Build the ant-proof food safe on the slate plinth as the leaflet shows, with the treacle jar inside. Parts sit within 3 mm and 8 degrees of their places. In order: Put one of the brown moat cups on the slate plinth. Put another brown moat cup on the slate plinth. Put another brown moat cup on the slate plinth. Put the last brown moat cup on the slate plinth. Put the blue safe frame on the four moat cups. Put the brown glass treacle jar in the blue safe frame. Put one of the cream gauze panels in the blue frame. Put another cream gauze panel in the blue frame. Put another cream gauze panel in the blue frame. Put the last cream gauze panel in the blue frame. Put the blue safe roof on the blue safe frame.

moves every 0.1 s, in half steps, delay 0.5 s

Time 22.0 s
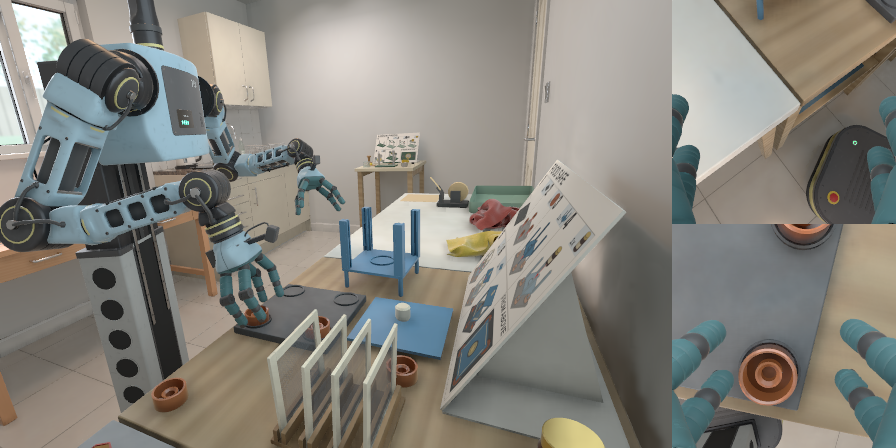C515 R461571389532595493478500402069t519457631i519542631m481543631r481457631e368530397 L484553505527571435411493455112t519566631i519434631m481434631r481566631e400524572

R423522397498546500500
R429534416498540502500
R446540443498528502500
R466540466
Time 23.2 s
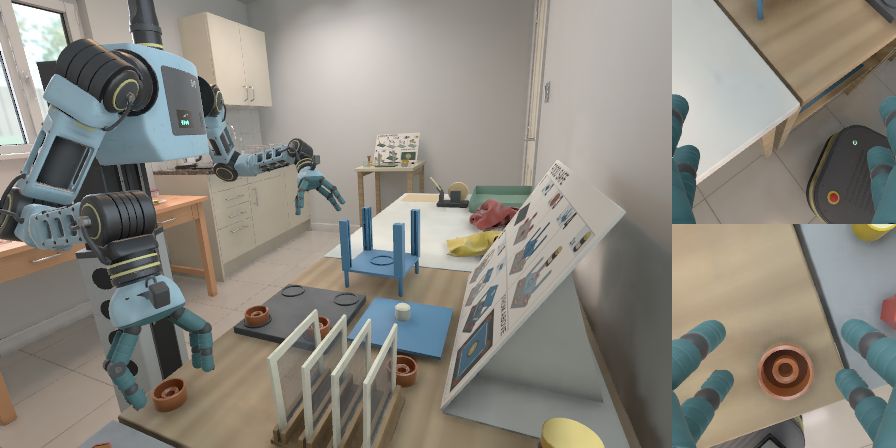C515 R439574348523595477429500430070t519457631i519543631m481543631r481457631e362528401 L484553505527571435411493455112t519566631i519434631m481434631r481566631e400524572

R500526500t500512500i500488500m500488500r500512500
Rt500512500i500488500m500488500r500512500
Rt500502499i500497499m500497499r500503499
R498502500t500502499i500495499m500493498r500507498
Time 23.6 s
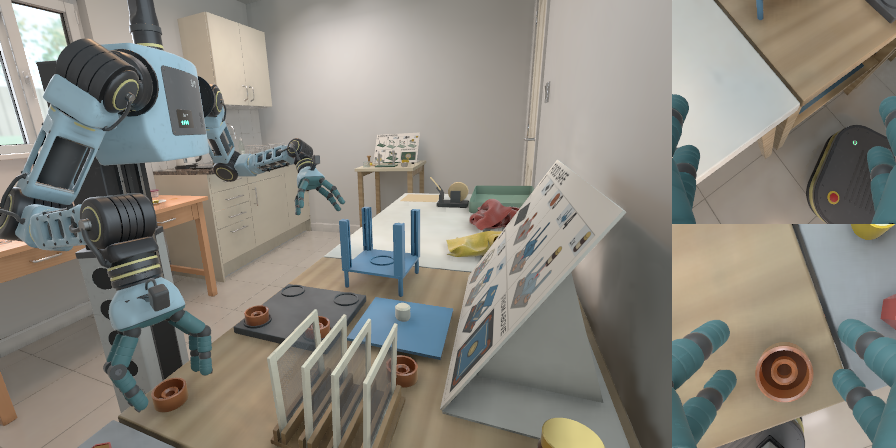C515 R439575348523595477429500430059t519462631i519538631m481539631r481462632e362528402 L484553505527571435411493455112t519566631i519434631m481434631r481566631e400524572

Rt500504498i500492497m500488496r500512496
Rt500506498i500490497m500486496r500514496
hold
hold
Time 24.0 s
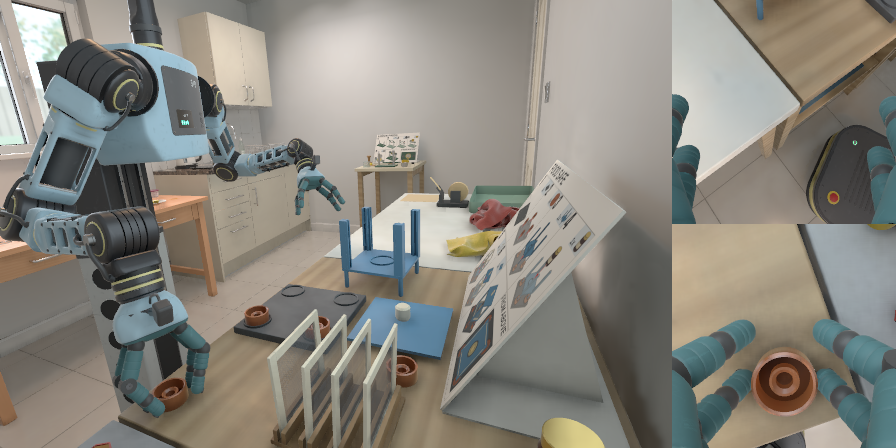C515 R439579348523595477429500430031t519477631i519524631m481528632r481472632e363528403 L484553505527571435411493455112t519566631i519434631m481434631r481566631e400524572

Rm500487497
hold
hold
hold
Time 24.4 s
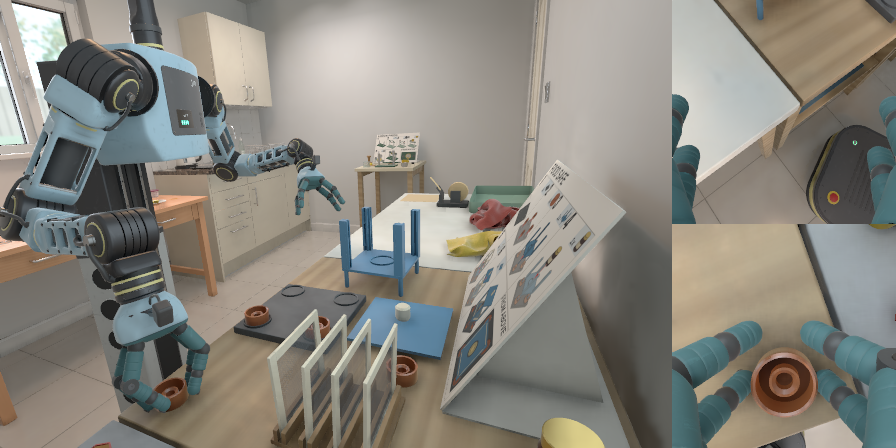C515 R439580348523595477429500430020t519480629i519516629m481528631r481473631e363528403 L484553505527571435411493455112t519566631i519434631m481434631r481566631e400524572

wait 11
R500488502
R505476508500496500500
R520464527500490500500
R537458548500482500500e503500488
R555458573500474500500e509504485
R566462592500466500500e515506485
R571468606502462500500e523510486
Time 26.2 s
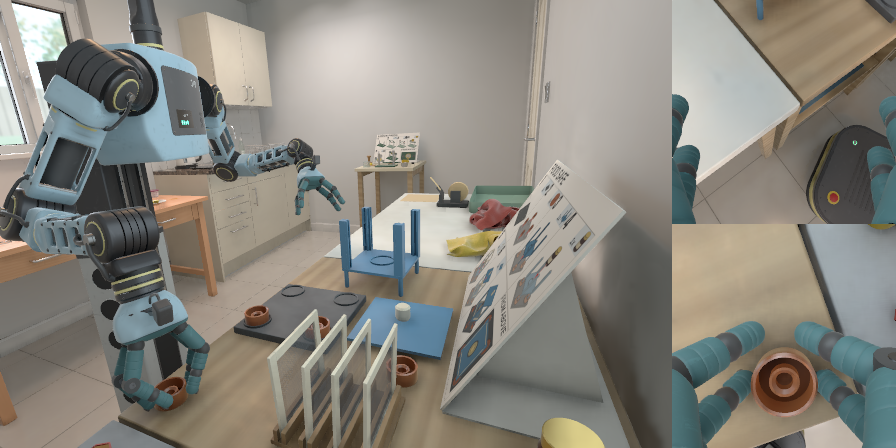C515 R439579348523595477429500430017t519481629i519514628m481528631r481473631e363528403 L484553505527571435411493455112t519566631i519434631m481434631r481566631e400524572

R571472614502460500500e529514486
R568476620502458500500
R566480622502458500500
R562486624502456500500
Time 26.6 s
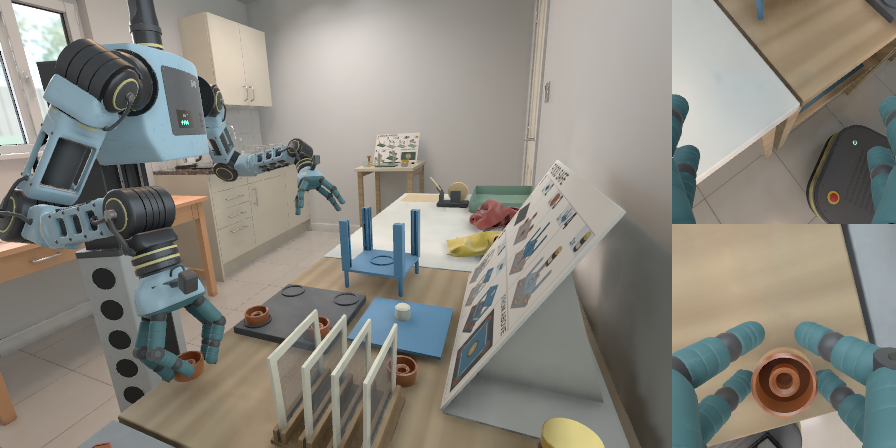C515 R446573356525595479437500423017t519481629i519514628m481528631r481473631e363529401 L484553505527571435411493455112t519566631i519434631m481434631r481566631e400524572

R558490627502456498500
R552494629502456498500e546518495
R548496631502456498500e550518497
R543502634502456500500e552518503
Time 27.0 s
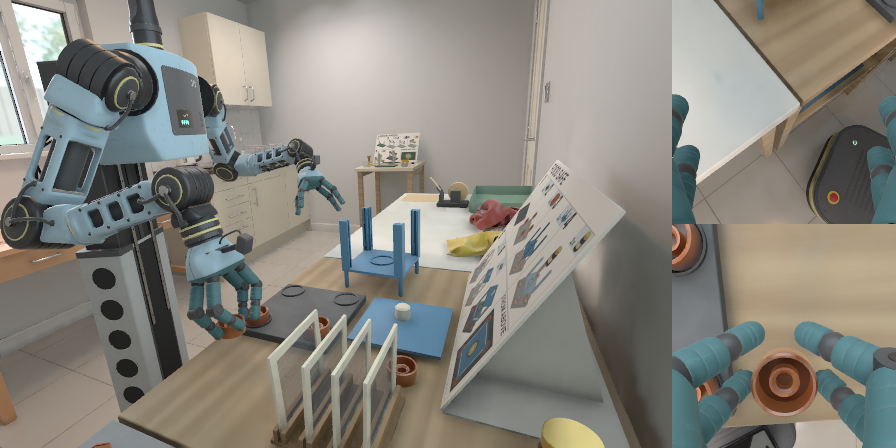C515 R457568375529595485455499411017t519481629i519514628m481528631r481473631e367531399 L484553505527571435411493455112t519566631i519434631m481434631r481566631e400524572

R538508632502456500500e553516509
R532518620502460500500e545514513
R523526603502466500500e535510514
R515530571502478500500
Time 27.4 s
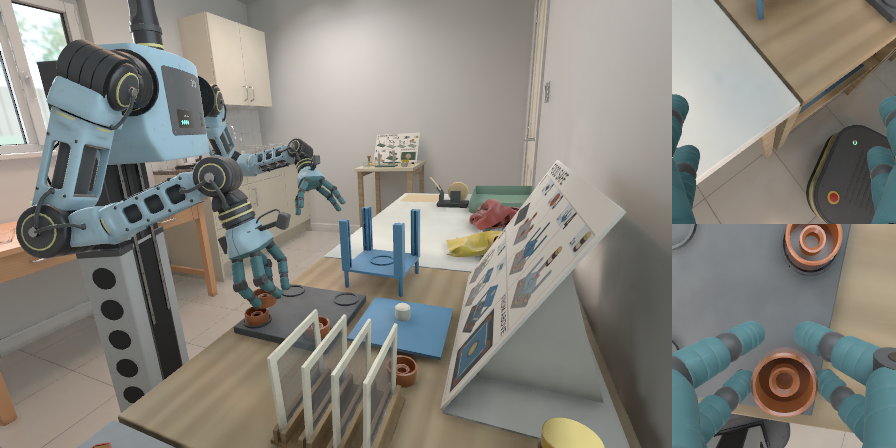C515 R467567396531595492478499402017t519481629i519514628m481528631r481473631e375534399 L484553505527571435411493455112t519566631i519434631m481434631r481566631e400524572

R507530542502486498500
R501522518
hold
R498504502
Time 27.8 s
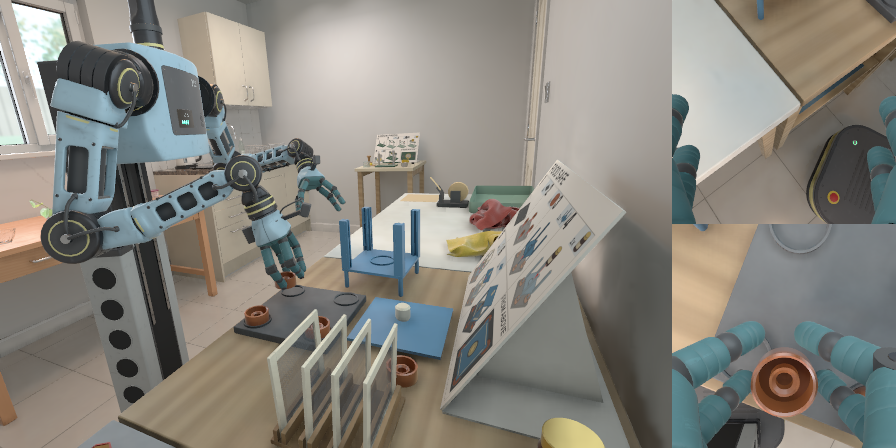C515 R473568416532595500501499400017t519481629i519514628m481528631r481473631e383537399 L484553505527571435411493455112t519566631i519434631m481434631r481566631e400524572

hold
hold
hold
hold
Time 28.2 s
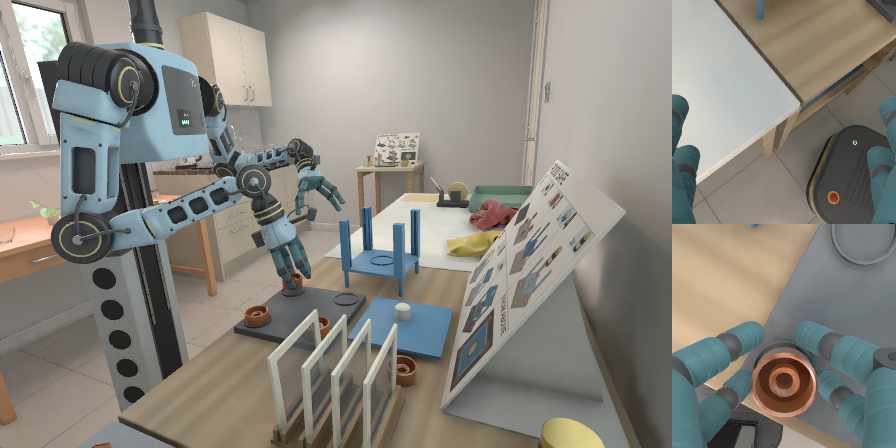C515 R475573424532595503509500400017t519481629i519514628m481528631r481473631e385537401 L484553505527571435411493455112t519566631i519434631m481434631r481566631e399524572

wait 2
R498504498
R498510498
R498516498
R498516498
R496512498
hold
